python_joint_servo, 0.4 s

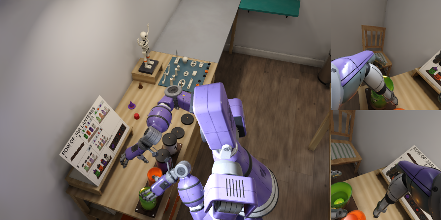R joints 95 42 -78 123 47 -80 65, 474 -60 270, 3 1 -100, 96 26 3, 96, tips 15 -12 123, 21 104 125, 4 106 126, -13 107 122. L joints 28 7 -55 129 135 107 -66, 404 27 203, 63 -28 -72, -41 -91 0, 96, tips 15 9 124, 21 -103 125, 4 -103 126, -12 -103 121. Torso joints 480. Base. Camera 190 639 1552, 10 -63 -77, -99 -8 -6
right.servo_j([1.655, 0.733, -1.370, 2.148, 0.816, -1.396, 1.137])
right.gripper.move(0.096)
right.move_thumb(0.015, -0.012, 0.123)
right.move_index(0.021, 0.104, 0.125)
right.move_middle(0.004, 0.106, 0.126)
right.move_ring(-0.013, 0.107, 0.122)
left.servo_j([0.489, 0.123, -0.953, 2.247, 2.356, 1.875, -1.150])
left.gripper.move(0.096)
left.move_thumb(0.015, 0.009, 0.124)
left.move_index(0.021, -0.103, 0.125)
left.move_middle(0.004, -0.103, 0.126)
left.move_ring(-0.012, -0.103, 0.121)
torso.move(0.480)
base.move(0.000, 0.000, 0.000)

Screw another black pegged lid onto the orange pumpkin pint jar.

right.servo_j([1.673, 1.007, -1.305, 2.152, 1.115, -1.129, 0.632])
right.move_thumb(0.014, -0.013, 0.123)
right.move_index(0.021, 0.105, 0.124)
right.move_ring(-0.013, 0.107, 0.121)
left.servo_j([0.418, 0.029, -1.146, 2.024, 2.094, 1.778, -0.819])
left.move_middle(0.004, -0.103, 0.125)
